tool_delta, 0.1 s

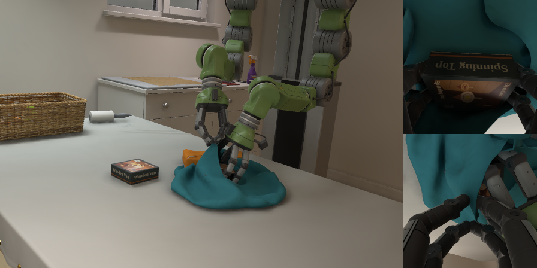R 50 268 1060, 6 88 -46, 99 1 14, 0, tips 20 -7 147, 18 7 149, -18 4 147, -18 -5 147. L 84 356 1041, -39 91 -13, 32 1 -95, 86, tips 18 52 147, 18 -50 146, -18 -51 147, -18 51 146. Camera 1123, 2 23 97, 100 -7 0

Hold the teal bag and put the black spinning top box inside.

R500500501t499529481i500457468m500461470r500539470 L500500500500500500485t500478499i500533496m500533496r500467496
